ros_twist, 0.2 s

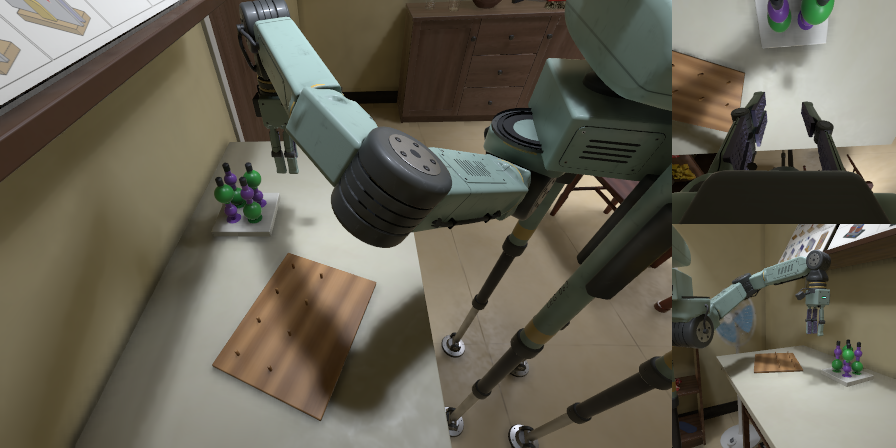R 661 4 204, 0 0 -100, 17 -98 0, 46. Base. Camera 392 511 583, 22 -65 -72, -96 -28 -4

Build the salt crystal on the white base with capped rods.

finished: true
